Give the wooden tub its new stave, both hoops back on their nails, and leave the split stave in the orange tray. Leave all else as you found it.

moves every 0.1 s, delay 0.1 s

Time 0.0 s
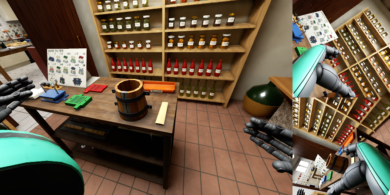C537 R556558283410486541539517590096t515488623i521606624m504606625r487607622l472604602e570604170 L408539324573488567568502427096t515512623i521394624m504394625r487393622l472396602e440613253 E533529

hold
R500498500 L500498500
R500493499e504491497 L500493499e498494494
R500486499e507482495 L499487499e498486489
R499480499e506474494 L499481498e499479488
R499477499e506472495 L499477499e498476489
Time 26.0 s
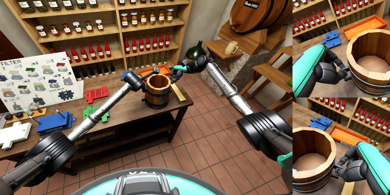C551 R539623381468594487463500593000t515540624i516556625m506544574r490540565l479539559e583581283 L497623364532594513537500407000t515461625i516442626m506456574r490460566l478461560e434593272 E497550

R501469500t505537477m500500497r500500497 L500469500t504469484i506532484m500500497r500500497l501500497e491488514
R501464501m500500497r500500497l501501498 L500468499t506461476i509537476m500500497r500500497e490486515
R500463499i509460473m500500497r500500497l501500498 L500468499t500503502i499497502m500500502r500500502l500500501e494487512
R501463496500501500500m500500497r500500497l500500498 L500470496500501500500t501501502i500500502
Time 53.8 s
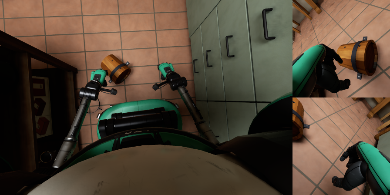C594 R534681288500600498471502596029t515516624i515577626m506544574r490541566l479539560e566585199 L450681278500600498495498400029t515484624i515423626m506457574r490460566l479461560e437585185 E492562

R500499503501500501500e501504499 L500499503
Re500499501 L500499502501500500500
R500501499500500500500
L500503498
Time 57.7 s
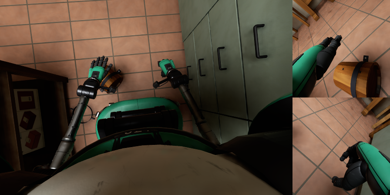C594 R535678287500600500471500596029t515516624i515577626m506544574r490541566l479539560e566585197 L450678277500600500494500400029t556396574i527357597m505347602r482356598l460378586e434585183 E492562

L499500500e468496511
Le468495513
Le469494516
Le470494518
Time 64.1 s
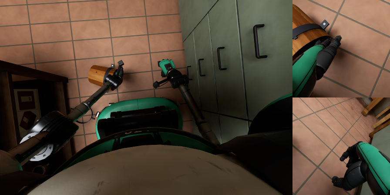C594 R535678287500600500471500596029t515516624i515577626m506544574r490541566l479539560e566585197 L485705280568573497564439453032t555396574i527356597m504342594r482355597l460377585e438592221 E492562

L499499502500497500500m500504506
L498499505501495499500m500502504
L497499509501493499500m500502504
L497498512501491499500m500502503
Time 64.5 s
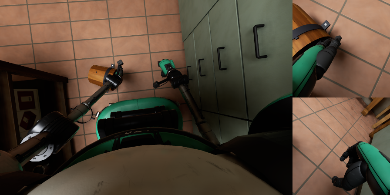C594 R535678287500600500471500596029t515516624i515577626m506544574r490541566l479539560e566585197 L484705281568573500565439455031t555396574i527356597m504345599r482355597l460377585e438592220 E492562

L496498513502490499500
L494499512502490499500
L493499512502489499500i500499498m501500500
L492499511501489499500
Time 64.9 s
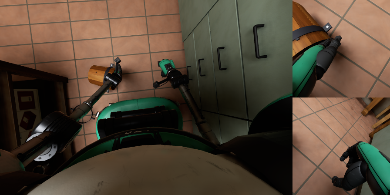C594 R535678288500600500471500596029t515516624i515577626m506544574r490541566l479539560e566585197 L483704286569571511569438463029t555396574i527357598m504348603r482355597l460377585e441592221 E492562

L491499510501489499500
L490499510501489500500m500498498
L491499510502489500500i499498498
L490499510502489499500
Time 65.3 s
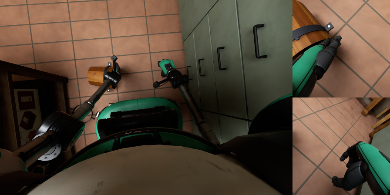C594 R535678287500600500471500596029t515516624i515577626m506544574r490541566l479539560e566585197 L480704291568570522573438473028t555396574i527359599m505347603r482355597l460377585e443592221 E492562

L490499509502489499500i499497496m500499499
L492497509501490500500i499496495m500499499
L496496508501492500500i499494494m500500499
L503491507501495500500i499494494m500501501e501500497
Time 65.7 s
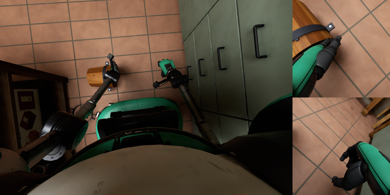C594 R535678287500600500471500596029t515516624i515577626m506544574r490541566l479539560e566585197 L477703296564569534576438482029t555396574i527359599m505345601r482355597l460377585e446592221 E492562

L509485507500497500500i499496495e497500494
L511475505500500501500e488501488
L512466501500502500500i500501500e483501481
L509460498500503500500i501501500e479499477
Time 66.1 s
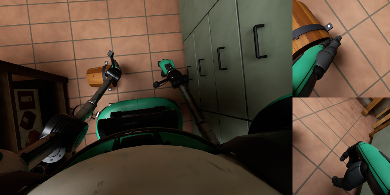C594 R535678287500600500471500596029t515516624i515577626m506544574r490541566l479539560e566585197 L479697299563569537577438485030t555396574i526355596m505346602r482355597l460377585e445593219 E492562

L509457497499504500500i501501500e478498480
L508457497499504500500i501501500e480497484
L509460497499504499500i500501500
L507467498500504499500i501497496
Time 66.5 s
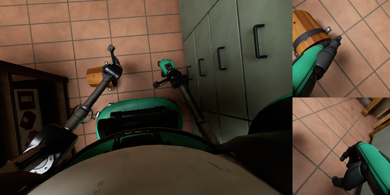C594 R535678287500600500471500596029t515516624i515577626m506544574r490541566l479539560e566585197 L482680298563570533577438483028t555396574i526359601m505346602r482355597l460377585e436592211 E492562

L505477498
L503488499
hold
L500499500
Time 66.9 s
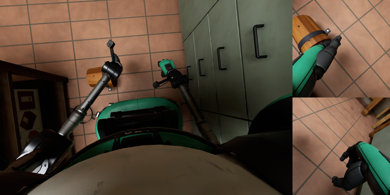C594 R535678288500600500471500596029t515516624i515577626m506544574r490541566l479539560e566585197 L484670297565569531576438480028t555396574i527359601m505346602r482355597l460377585e434591207 E492562

hold
Li500501500
Li500497496 B502500500
B508502501
B517505501
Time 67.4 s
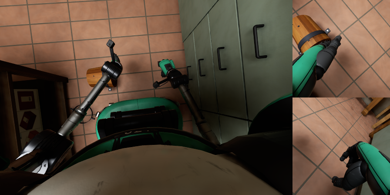C594 R535678288500600500471500596029t515516624i515577626m506544574r490541566l479539560e566585197 L484670297565569531576438480027t555396574i526361603m505346602r482355597l460377585e434591207 E492562

B525508502
Li500501500 B528508502
Li500497496 B525507502
B516504501
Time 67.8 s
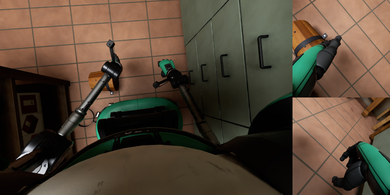C594 R535678287500600500471500596029t515516624i515577626m506544574r490541566l479539560e567585197 L485670297565569531576438480028t555396574i526360601m505346602r482355597l460377585e434591207 E492562

hold
hold
Li500501500
Li501497496
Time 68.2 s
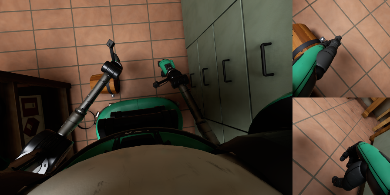C594 R535678288500600500471500596029t515516624i515577626m506544574r490541566l479539560e566585197 L484670297565569531576438480028t555396574i526359600m505346602r482355597l460377585e434591207 E492562

hold
hold
R500499500
hold
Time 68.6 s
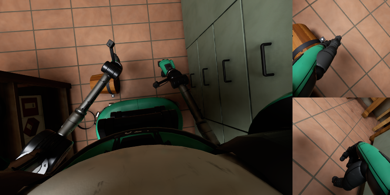C594 R535678288500600500471500596029t515516624i515577626m506544574r490541566l479539560e566585197 L484670297565569531576438480028t555396574i527359600m505346602r482355597l460377585e434591207 E492562

Li500501500
Li500497497
Lt501500500
Lt511508504i498500500m499506506r500502502
Lt523533521i494514513m499543524r501525518l500508507
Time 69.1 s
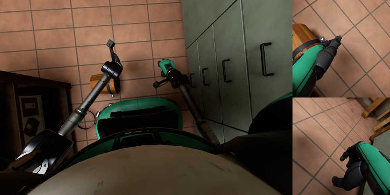C594 R535678288500600500471500596029t515516624i515577626m506544574r490541566l479539560e566585197 L484670297565569531576438480029t555396574i527359600m505346602r482355597l460377585e434591207 E492562

Lt514563539i491528521m500591510r504570520l505540519
Lt480586546i491531520m502598473r507597486l515574502
Lt441587531m502566453r506577452l518573469
Lt449558513i498511505r504536450l507545461
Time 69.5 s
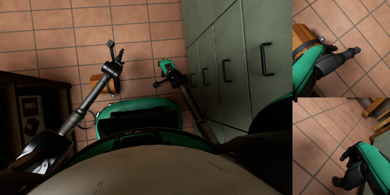C594 R535678288500600500471500596029t515516624i515577626m506544574r490541566l479539560e566585197 L485670297565569531576438480029t573452611i518383619m504434615r486424617l471417603e434591207 E492562

Lt465531499l505512471
Lm501501494r500500493l504500492
L499500499t493498500i500503501m500500495r500500498l502499495
L495500497t497490501i500507502
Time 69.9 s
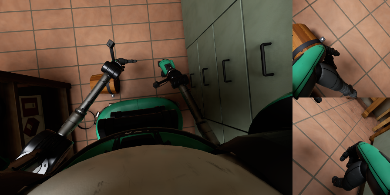C594 R535678288500600500471500596029t515516624i515577626m506544574r490541566l479539560e566585197 L485670297565569531576438480070t518511624i516395624m506457578r490460567l477462563e434591207 E492562

L488500493499499499500t498489501i499512501m500500499
L478501488499498497500t499488500i499511500
L468502482499497496500t500490500
L462502478498497495500t500498500i500503500
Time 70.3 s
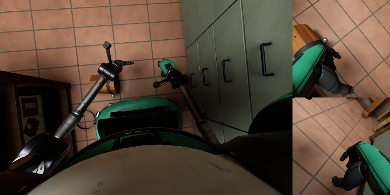C594 R535678288500600500471500596029t515516624i515577626m506544574r490541566l479539560e566585197 L480670294566568531575436482052t515499625i515408626m506457574r490460566l479461560e430590204 E492562

L459502477498496495500t501488500i501511500m500500499r500500498l500500499e467485481
L459502476498496495500t500499500i500502500m500499500r500500499
L458502476498496495500t500498499i500502499
L458501477498497495500r500500501
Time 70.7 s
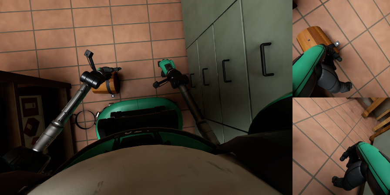C594 R535678288500600500471500596029t515516624i515577626m506544574r490541566l479539560e566585197 L464671285569565533571431487038t515489625i515417626m506457574r490460565l479461559e418585197 E492562

L458502477498497495500t500501500
L459502476498496495500m500501500e468477490
L458502476498496495500e469476494
L460504478498497495500e471476498
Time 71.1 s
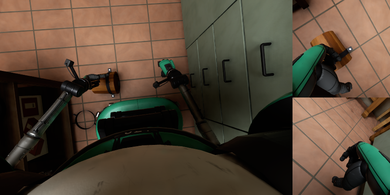C594 R535678288500600500471500596029t515516624i515577626m506544574r490541566l479539560e566585197 L448672276571561535567426493042t515492624i515415625m506456575r490460566l479461559e406577191 E492562

L461506481499497496500e475479502
L465511485499497496500
L468516489498497496500
L472521495498497497500
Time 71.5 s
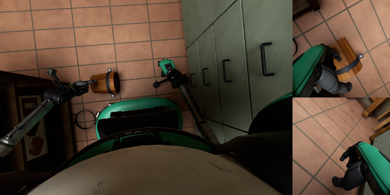C594 R535678287500600500471500596029t515516624i515577626m506544574r490541566l479539560e566585197 L432674268573557537562422497041t515492625i515415625m506457574r490460566l479461559e396568191 E492562

L475526499499498497500
L477529501499498497500
L476530503498498498500
L479530503498498498500
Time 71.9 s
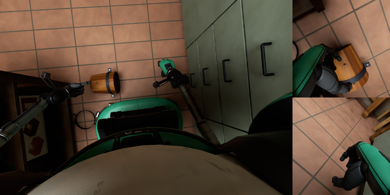C594 R535678287500600500471500596029t515516624i515577626m506544574r490541566l479539560e566585197 L422684267575554538558419500041t515492625i515415625m506457574r490460566l479461559e394569200 E492562

L481528503499498498500
L487521502499498499500
L492513501499499500500
L496506501
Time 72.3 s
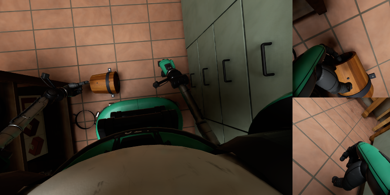C594 R535678287500600500471500596029t515516624i515577626m506544574r490541566l479539560e566585197 L415695268576552540555417503041t515492625i515415625m506457574r490460566l479461559e402578206 E492562

L498503499500500500500
L499500500
hold
hold
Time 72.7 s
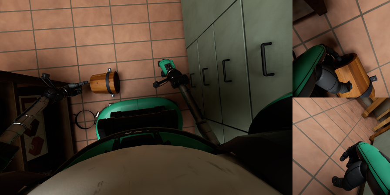C594 R535678287500600500471500596029t515516624i515577626m506544574r490541566l479539560e566585197 L414697268576552540555417504041t515492625i515415625m506457574r490460566l479461559e404579207 E492562

hold
L501502500
L503506500
L505512501500500499500
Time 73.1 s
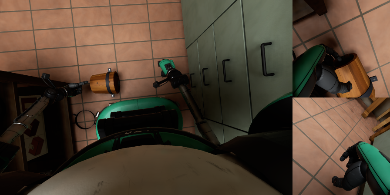C594 R535678287500600500471500596029t515516624i515577626m506544574r490541566l479539560e566585197 L414698268576552540556417504041t515492625i515415625m506457574r490460566l479461559e404579207 E492562

L506517500
L508521500
L509520500
L512514501500500499500
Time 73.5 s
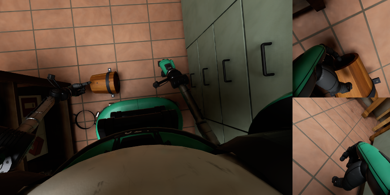C594 R535678287500600500471500596029t515516624i515577626m506544574r490541566l479539560e566585197 L417705269576551540554416503041t515492625i515415625m506457574r490460566l479461559e412584213 E492562

L512507500
L512503501
L510502500
L508501500
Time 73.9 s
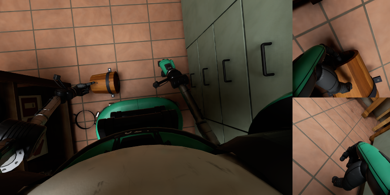C594 R535678287500600500471500596029t515516624i515577626m506544574r490541566l479539560e566585197 L421707269577550540554416503041t515492625i515415625m506457574r490460566l479461559e417587218 E492562

L505500500
hold
hold
Lm500499500
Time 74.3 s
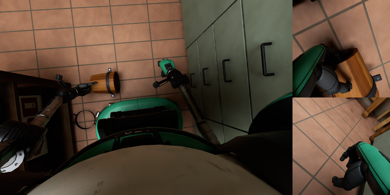C594 R535678287500600500471500596029t515516624i515577626m506544574r490541566l479539560e566585197 L423708269577551540554416503042t515492625i515415625m506456574r490460566l479461559e418587217 E492562

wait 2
Lt500497500i500506501
hold
Li500505500
Lt500497500i500505500
Lt500497500i500505500
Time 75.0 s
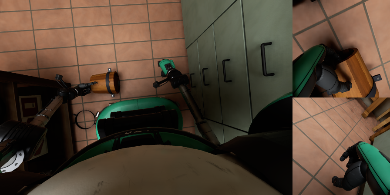C594 R535678287500600500471500596029t515516624i515577626m506544574r490541566l479539560e566585197 L423708269577551540554416503036t515489625i515421626m506456574r490460566l479461559e418587217 E492562

Lt500497500i500505500
Lt500496500i500506500
Lt500496500i500506500
Lt500496500i500506500
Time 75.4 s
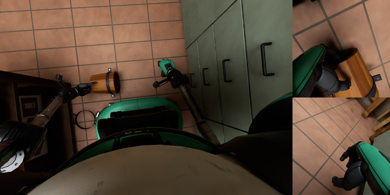C594 R535678287500600500471500596029t515516624i515577626m506544574r490541566l479539560e566585197 L423708269577551540554416503029t515486625i515427626m506456574r490460566l479461559e418587217 E492562

Lt500495500i500506500
Lt500495500i500506500
Lt500495500i500506500
Lt500495500i500501500
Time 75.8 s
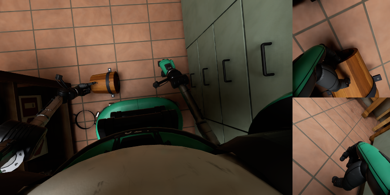C594 R535678287500600500471500596029t515516624i515577626m506544574r490541566l479539560e566585197 L423708269577551540554416503021t516480625i515433626m506456574r490460566l479461559e418587217 E492562

Lt500495500
Lt500494499i500499499
Lt500494499m500501500
Lt500495500
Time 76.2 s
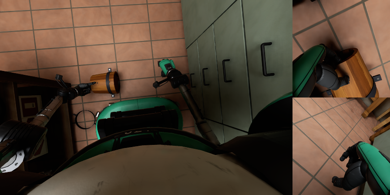C594 R535678287500600500471500596029t515516624i515577626m506544574r490541566l479539560e566585197 L423708269577551540554416503014t516473624i515433625m506456574r490460566l479461559e418587217 E492562

Lt499499500
Lt500497499i501506499m500500499r500500499
Lt500491497i501512497m500500497r500500497l500500498
Lt501486496i502516496l501500497
Lm500500497r500500497
Lt501485496m500500497r500500497l501499497
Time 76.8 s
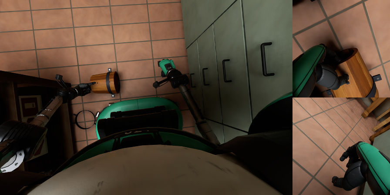C594 R535678287500600500471500596029t515516624i515577626m506544574r490541566l479539560e566585197 L423708269577550540553416503009t516471624i516438624m506457572r490460563l479461557e418587217 E492562

Lm500500497r500500497
Lm500500497r500500497l500499498
Lm500500497r500499497l500500498
hold
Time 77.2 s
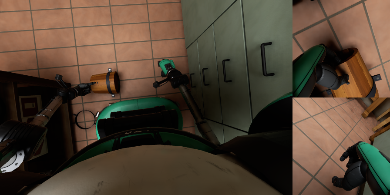C594 R535678287500600500471500596029t515516624i515577626m506544574r490541566l479539560e566585197 L423707269577550540553415503009t516471624i516438624m506456568r490460560l479460554e418587217 E492562

Lm500500497r500499497l500499498
hold
hold
Lm500499498r500499499l500499499
hold
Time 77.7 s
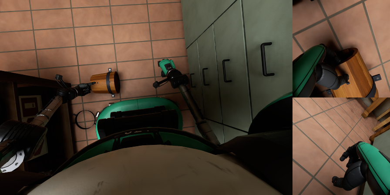C594 R535678287500600500471500596029t515516624i515577626m506544574r490541566l479539560e566585197 L423707269577550540553415503009t516471624i516438624m507456564r490459557l478459552e418587217 E492562

L499501500
Lr499499499
hold
hold
R501499503 L501500500
